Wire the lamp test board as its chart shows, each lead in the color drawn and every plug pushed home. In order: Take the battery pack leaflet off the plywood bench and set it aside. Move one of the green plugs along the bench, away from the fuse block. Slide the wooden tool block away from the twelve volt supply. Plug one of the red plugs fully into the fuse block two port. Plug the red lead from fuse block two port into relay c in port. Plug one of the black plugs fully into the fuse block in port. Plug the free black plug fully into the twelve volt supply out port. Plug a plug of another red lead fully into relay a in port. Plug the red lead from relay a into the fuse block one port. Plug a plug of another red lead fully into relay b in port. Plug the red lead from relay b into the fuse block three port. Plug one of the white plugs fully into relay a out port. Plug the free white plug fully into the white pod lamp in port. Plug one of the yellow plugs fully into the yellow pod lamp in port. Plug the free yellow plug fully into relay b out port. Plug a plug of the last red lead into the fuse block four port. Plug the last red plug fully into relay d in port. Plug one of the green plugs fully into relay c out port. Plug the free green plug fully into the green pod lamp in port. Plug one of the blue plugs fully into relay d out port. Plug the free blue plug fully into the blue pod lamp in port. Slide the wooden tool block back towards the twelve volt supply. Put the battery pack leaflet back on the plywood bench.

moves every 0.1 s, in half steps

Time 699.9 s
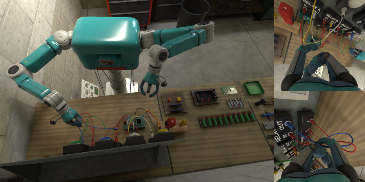C566 R418710287540579453528538588000t500522580i505500621m500493598r495500622e337674353 L516668319482580443476440424000t500478580i515500623m500508598r485500623e587631388

R492496511500502503500
R493496510500504503500
R493496510500504503500
R493496510500504503500
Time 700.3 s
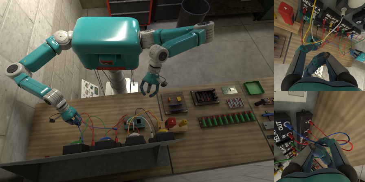C566 R417710289537580453530538588000t500522580i505500621m500492598r495500622e336673354 L516668319482580443476440424000t500478580i515500623m500508598r485500623e587632388

R492496511501504504500
R492498511503504503500
R493498510501504501500
R493498510500506503500
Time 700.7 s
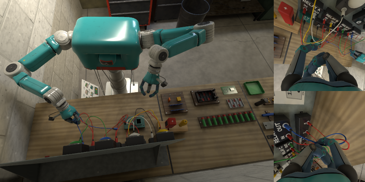C566 R415710291534581452532537587000t500522580i505500621m500493598r494500622e335672354 L516668319482580443476440424000t500478580i515500623m500507598r485500623e587632388

R490496510501506504500
R490496510501506504500
R493496510501506504500
R493496510500504503500
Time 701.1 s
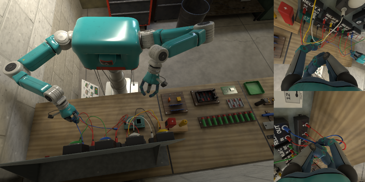C566 R413710293530582452535538586000t500522580i505500621m500492598r494500622e335671355 L516668319482580443476440424000t500478580i515500623m500508597r485500623e587632388

R490496510501504504500
R490498510501506504500
R493496510501506504500
R493496510501506504500
